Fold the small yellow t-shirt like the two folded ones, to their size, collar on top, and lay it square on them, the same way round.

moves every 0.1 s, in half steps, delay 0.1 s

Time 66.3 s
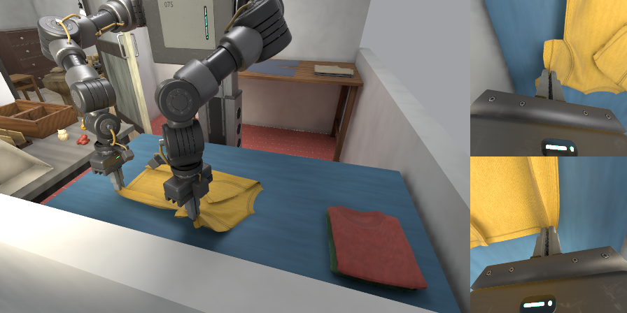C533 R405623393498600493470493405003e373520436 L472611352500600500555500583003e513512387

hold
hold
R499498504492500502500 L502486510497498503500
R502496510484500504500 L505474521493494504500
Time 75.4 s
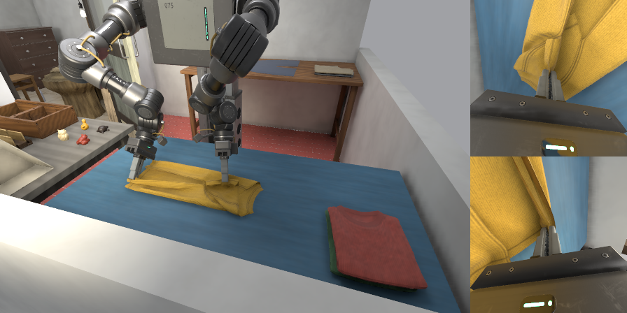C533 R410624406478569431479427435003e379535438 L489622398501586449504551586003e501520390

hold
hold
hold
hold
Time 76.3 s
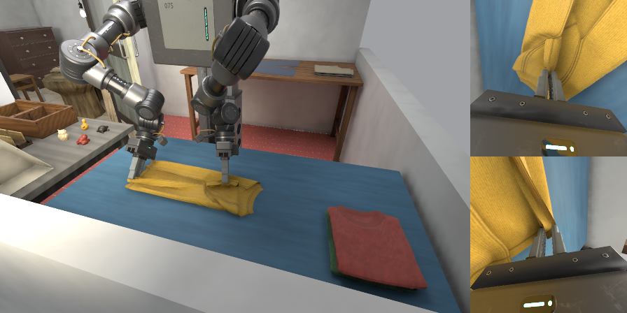C533 R410625406478568430479427435013e380536438 L489623398500586448503552585011e501521390

R500500500
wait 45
R500500500498500500503
R500498502 L500498502
R501498504500500500500 L501498504
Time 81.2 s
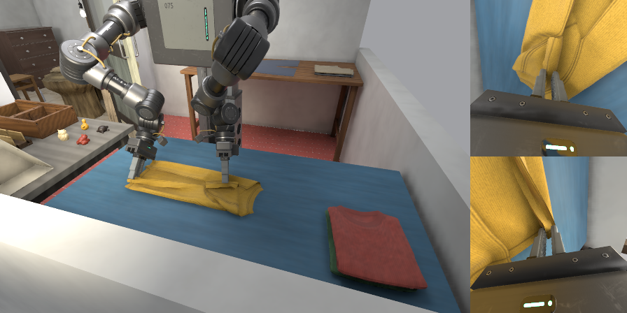C533 R410625406478568430479427435014e380536438 L489623398500586448503552585012e502521390

R501498506500500500497 L502498508502502500500
R502500510502500500500 L503498512506506499500
R504498516 L506498515510508500500
R507496521504500499509 L507498519513510501500e565496488
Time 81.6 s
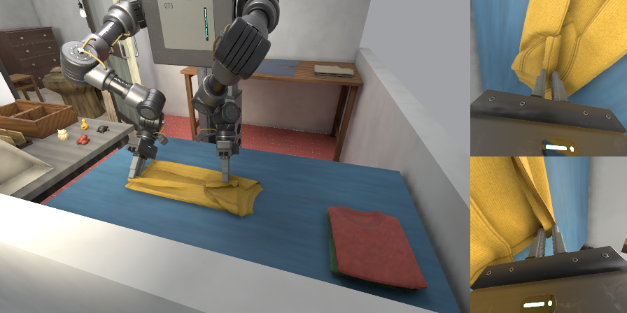C533 R411624408478568430479427435014e380537439 L490622400499587450506550586012e502521389

R508496525508500498500e508502500 L510496524516510500500e586502489
R511494528510500498510e515490492 L509494529520510499500e597506493
R512490532514500497500e521472487 L510488531522510499500e600504496
R512484534516500496490e522458482 L510484531524512498500e595502500
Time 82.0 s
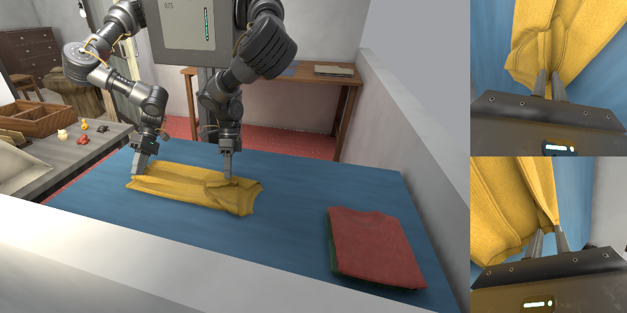C533 R412623413479572434479431431024e381538439 L491622404497592460511540591012e516521387

R510476533517502494500e518444479 L509476529526514498500e587494503
R507476527515500494500e512444483 L508476523524512498500
R504484516512500497500 L503484514514508499500
hold
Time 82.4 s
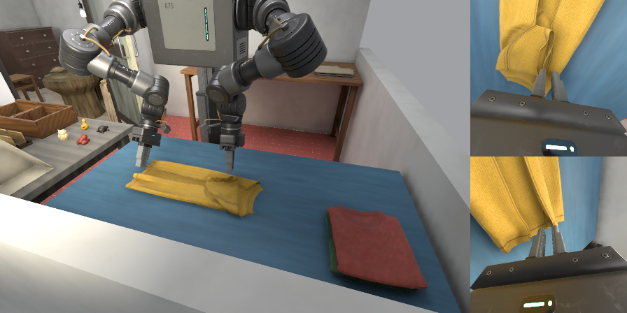C533 R414619418482579441476439425014e385529435 L493617409496597475519525595012e532520388

R499500502
hold
hold
hold
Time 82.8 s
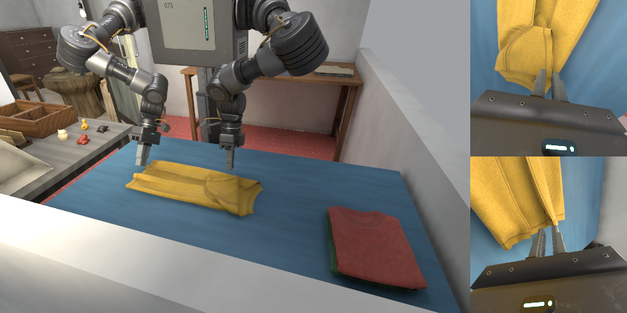C533 R414619419482580443476440424014e384526435 L493617409496597476520524595012e533519388

R507494502502492501505e505482495 L500494492500492502506
R513490503507482502511e508460492 L498490484502482501511
R517486504510474506500 L497486478505474503500
R518486506512472505514 L497488480505474503505
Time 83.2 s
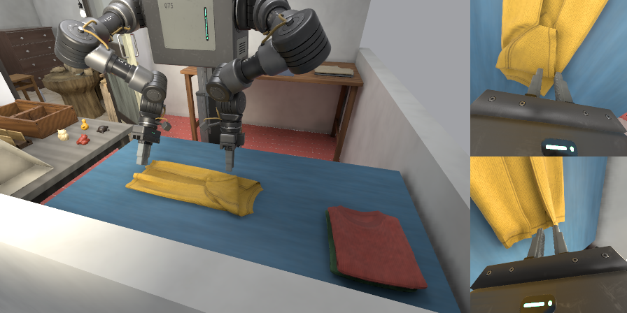C533 R415618419485581444482442421024e385523434 L493616408497597477513524596023e534518387

R518486508514472507500 L497488478505472503500
R518484508514470507507 L496488476505470503505
R520484507514468507500 L498488474505468503500
R520486507514466507508 L498488476505468503507
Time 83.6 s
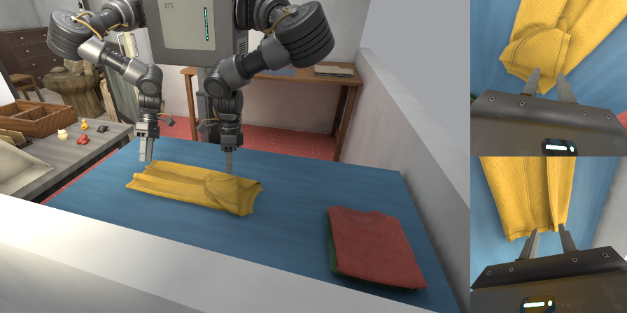C533 R419615420491585448501448414038e383517434 L492614403499598480494520598033e536515387

R523486509514466507500 L498488474505468503500
R521488509514464507507e486470501 L497488472505466503506
R521488511516464506500e486472501 L497490470505464503500
R521488511516462508509 L495490470505464503507
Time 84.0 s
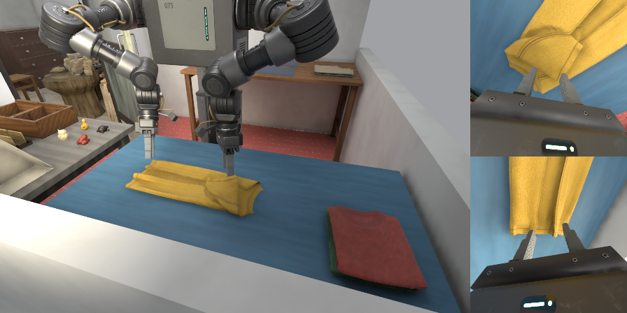C533 R423613422498589455523457413053e379513434 L492612398501599483473517595046e538512387

R523488511516462508500 L495492472505464505500
R523488509516462508507 L497490470505464505506
R521492511516462508500 L497492470505464505500
R521492511516462506508 L497492470505464503506e502488500
